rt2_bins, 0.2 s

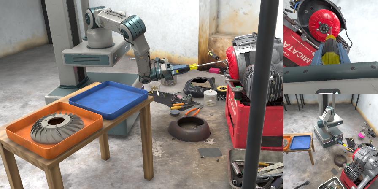R 555 -56 391, 97 12 18, -7 -63 77, 31. Base. Camera 746 -1589 952, -25 87 -42, 97 25 -6

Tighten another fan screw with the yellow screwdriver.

0 129 128 128 128 128 128 206 128 128 128
